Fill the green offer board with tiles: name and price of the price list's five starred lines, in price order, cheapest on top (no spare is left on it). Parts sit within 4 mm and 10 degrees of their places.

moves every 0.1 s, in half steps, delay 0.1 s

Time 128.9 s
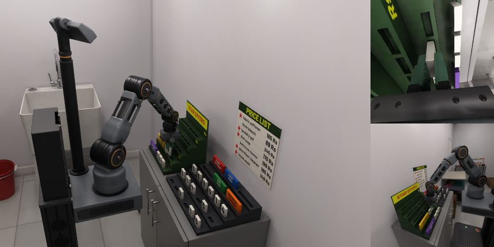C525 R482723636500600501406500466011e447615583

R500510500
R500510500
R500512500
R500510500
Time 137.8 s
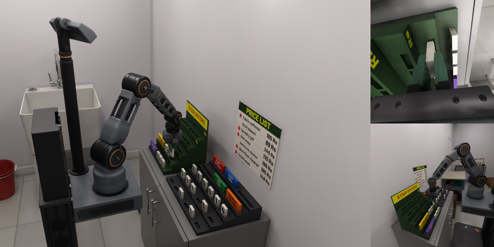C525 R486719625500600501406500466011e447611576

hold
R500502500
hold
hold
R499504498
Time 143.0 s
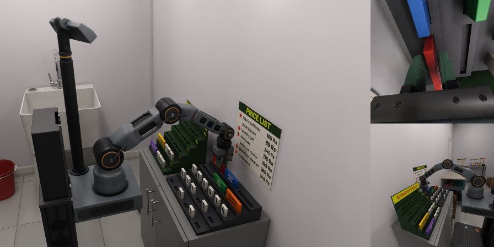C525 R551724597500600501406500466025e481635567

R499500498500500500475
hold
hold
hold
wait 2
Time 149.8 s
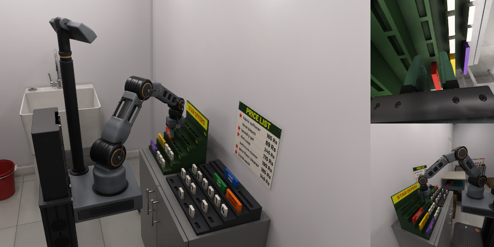C525 R491708640500600502406501466025e448614580

R528516395
R528518395
R528516393
R528516395
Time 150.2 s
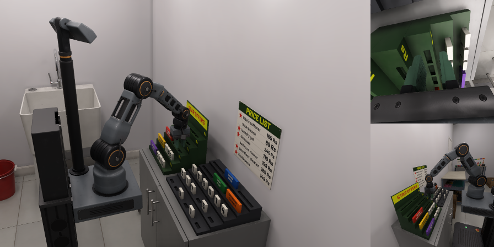C525 R497711617500600502406501466025e449609570

R528516395
R528518395
R528522395
R526530402
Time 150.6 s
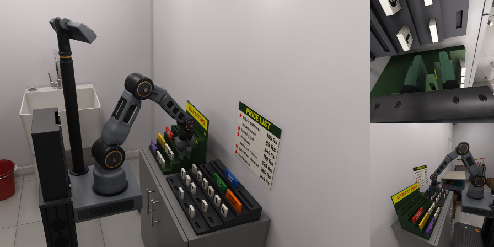C525 R504715594500600501406501466025e451606561

R524544409
R518550433
R511548467
R504536489
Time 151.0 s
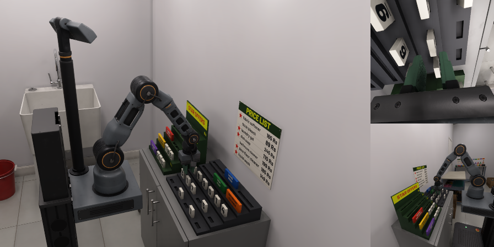C525 R508725580500600501406500466025e458609558

hold
hold
hold
R501500502
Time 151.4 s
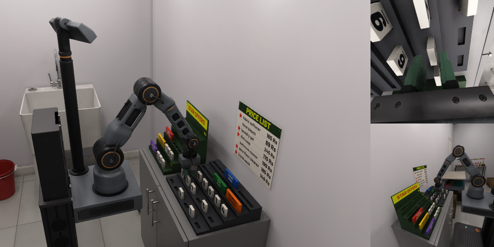C525 R508727579500600501406501466025e459610558

R501508502
R500520500
R500528500
R500530500
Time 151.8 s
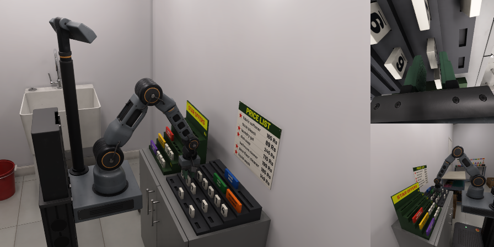C525 R508731579500600501406500466025e462612559

R500522500
R500510500
hold
hold
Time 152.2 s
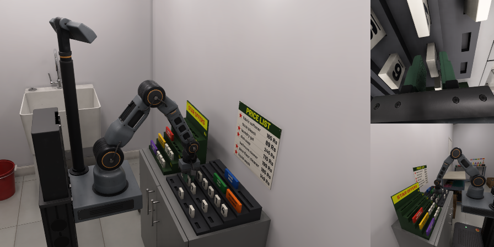C525 R508734579500600501406501466025e464613560

R500500500498500501475
hold
hold
hold
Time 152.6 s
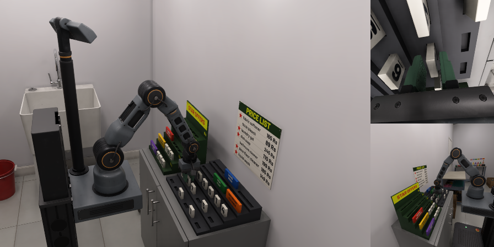C525 R508734579500600500406500466025e464614560

hold
hold
hold
hold
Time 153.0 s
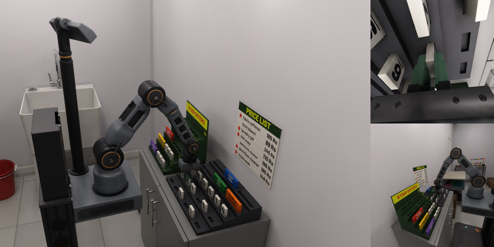C525 R508734579500600500406500466011e464614560

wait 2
R500482500
R500460503
R495440512
R493430528
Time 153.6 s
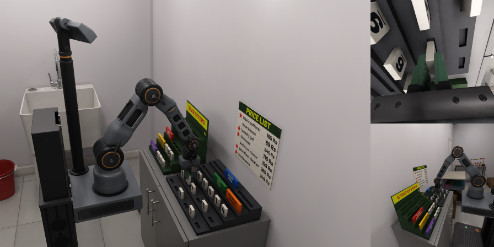C525 R507726580500600500406500466011e459610558

R488432553
R483444571
R479458585
R479468591
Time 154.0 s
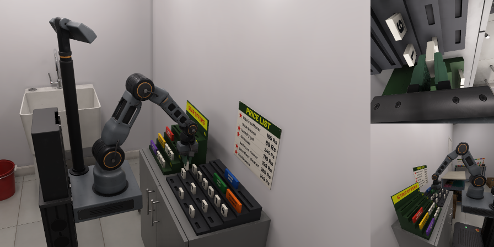C525 R503713598500600500406500466011e451606561

R478472594
R477474595
R477474595503500500500
R477474595
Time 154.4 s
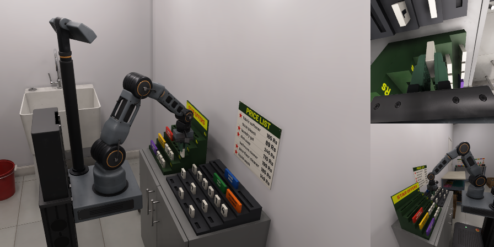C525 R498708616500600500406500466011e448608568

R477474595
R478476594
R477482595
R477490592
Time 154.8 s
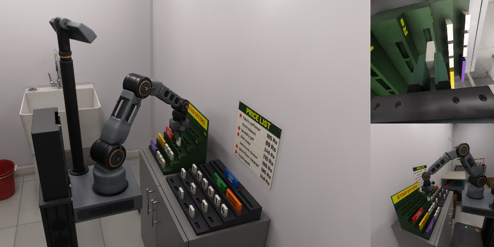C525 R493703637500600501406500466011e447612577

R481516581
R486540563
R494546535
R498538513
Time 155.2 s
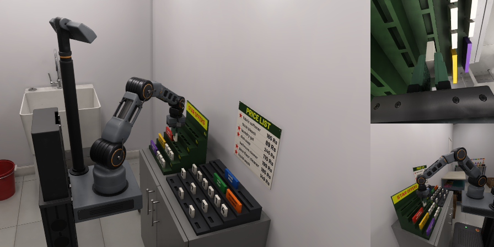C525 R489709651500600501406500466011e449619587

R500520500
hold
hold
R500500500
hold
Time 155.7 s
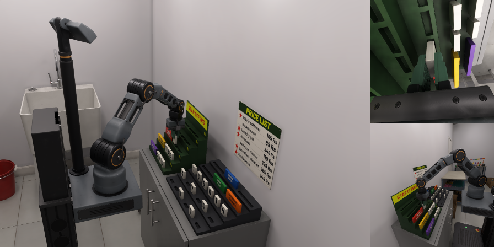C525 R489712651500600501406500466011e449620587

R500504500
R502508499
R502510499
R500510500
R500510500
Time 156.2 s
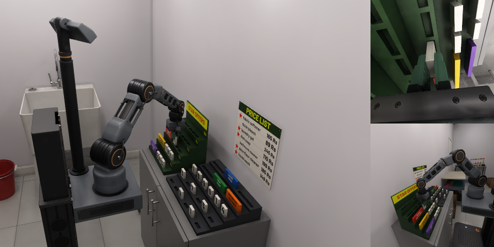C525 R489714651500600501406500466011e450621588

R500512500
R500512500
R500510500
R500506500
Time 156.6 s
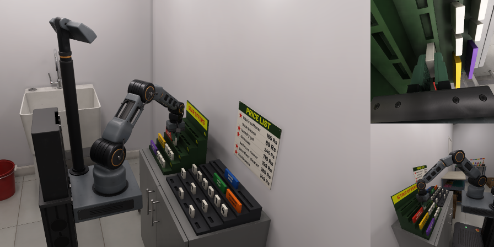C525 R489716651500600501406500466011e450622589

hold
hold
R500502500500500500514
hold
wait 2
